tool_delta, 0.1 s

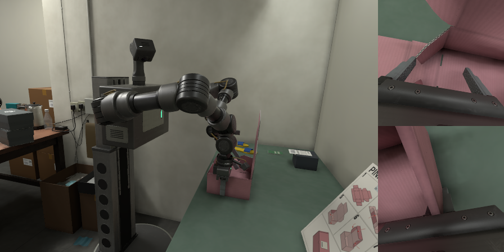R 157 475 846, 0 100 0, -30 0 -96, 9. L 265 440 1081, 58 79 -19, -31 0 -95, 110. Base. Camera 493, 1 23 97, 100 -3 0

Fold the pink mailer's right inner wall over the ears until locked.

R501498505501499500491 L503498496500499500500 B500500500
